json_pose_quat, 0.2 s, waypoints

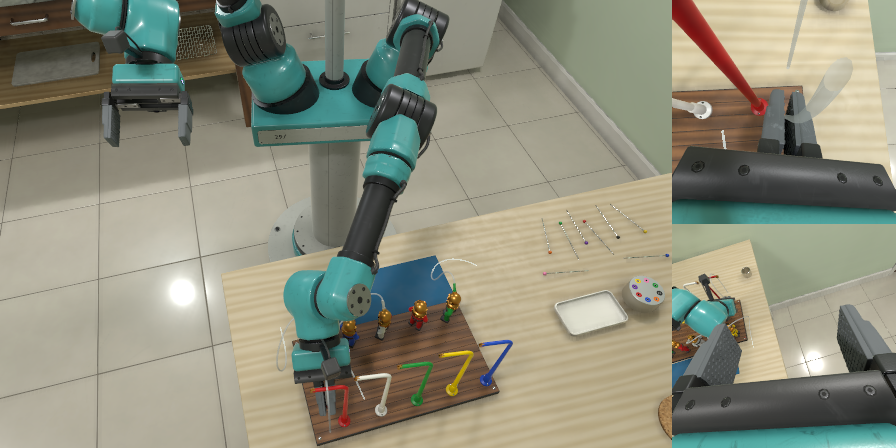R 604 -335 417, 90 -2 -43, 0 -100 4, 94. L 913 -92 71, 77 6 -64, 0 -100 -9, 5. Camera 1186 -109 935, -60 6 -79, 9 100 1
{"right": {"position": [0.604, -0.335, 0.417], "rotation": [0.020, 0.846, 0.011, 0.532], "gripper": 0.094}, "left": {"position": [0.913, -0.092, 0.071], "rotation": [0.040, -0.906, 0.017, -0.422], "gripper": 0.005}}

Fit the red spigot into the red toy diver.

{"left": {"position": [0.909, -0.091, 0.077], "gripper": 0.000}}
